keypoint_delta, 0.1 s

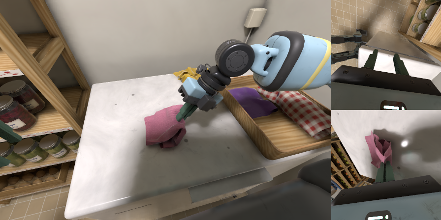R 49 324 263, -49 86 -13, 83 51 22, 3. L -328 259 125, 0 100 0, -26 0 97, 44. Base. Camera 390, 0 74 67, 100 0 0

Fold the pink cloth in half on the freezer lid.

R519514504499499501491495499 L500500500 B500500500
